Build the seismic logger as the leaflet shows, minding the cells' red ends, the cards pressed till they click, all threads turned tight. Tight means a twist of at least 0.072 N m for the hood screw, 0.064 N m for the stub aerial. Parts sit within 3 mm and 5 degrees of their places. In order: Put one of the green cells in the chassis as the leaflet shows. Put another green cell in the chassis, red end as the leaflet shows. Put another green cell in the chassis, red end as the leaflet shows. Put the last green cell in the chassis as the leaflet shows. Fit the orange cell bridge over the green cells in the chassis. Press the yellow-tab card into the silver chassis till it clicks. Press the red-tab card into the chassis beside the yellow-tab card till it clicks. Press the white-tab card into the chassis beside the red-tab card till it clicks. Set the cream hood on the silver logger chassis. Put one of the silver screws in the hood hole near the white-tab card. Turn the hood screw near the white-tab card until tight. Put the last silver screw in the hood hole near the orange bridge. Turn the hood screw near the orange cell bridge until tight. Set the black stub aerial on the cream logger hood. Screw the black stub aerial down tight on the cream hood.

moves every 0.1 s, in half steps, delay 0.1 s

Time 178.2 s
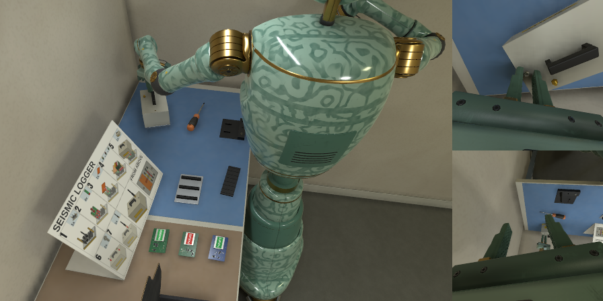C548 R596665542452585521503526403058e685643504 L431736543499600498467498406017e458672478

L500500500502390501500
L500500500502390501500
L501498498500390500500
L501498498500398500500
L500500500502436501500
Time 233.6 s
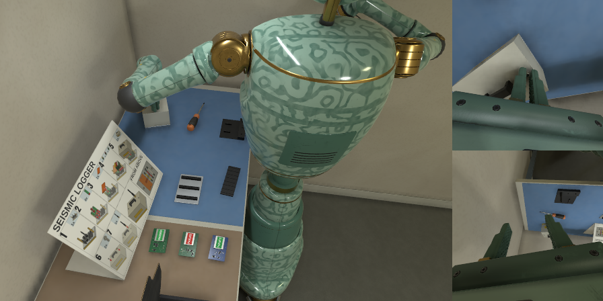C548 R596665542452585521503526403058e685643504 L439736510498600501445500416008e441659441

L505504496
hold
L503504495
L501504494
hold
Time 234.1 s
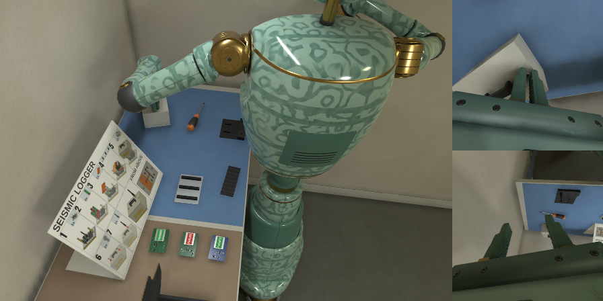C548 R596665542452585521503526403058e685643504 L439736510498600501445500416008e441659440

L500504496
L497506496
L496506495
L495504497
L496506500
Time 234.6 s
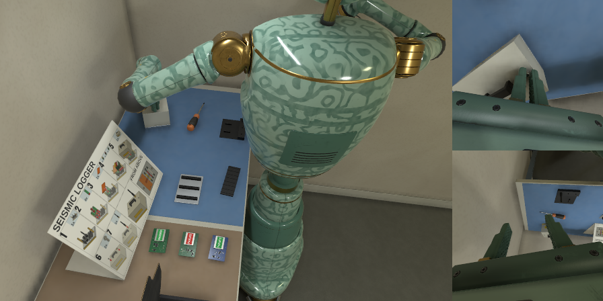C548 R597665542452585521503526403058e685643504 L439736510499600502445501416008e441659440

L493506501
L493504501
L494504503
L494504506
hold
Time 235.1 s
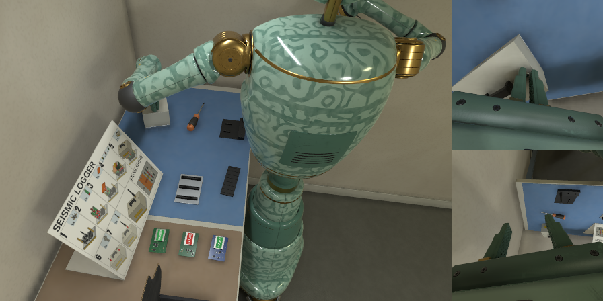C548 R596665542452585521503526403058e685643505 L439736510500600501445500416008e441659441

L497500501500500500500
hold
hold
hold
hold
